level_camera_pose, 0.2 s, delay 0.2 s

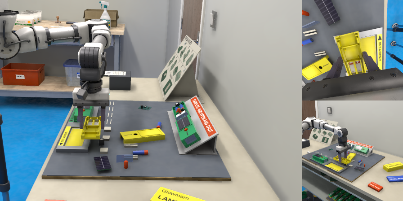R -171 441 978, 1 100 0, -100 1 -8, 57. Base. Camera 1346, 2 33 94, 100 -5 0
R457610495501600500400501492057 B500500500

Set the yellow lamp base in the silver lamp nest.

R443615500500600500400500494053
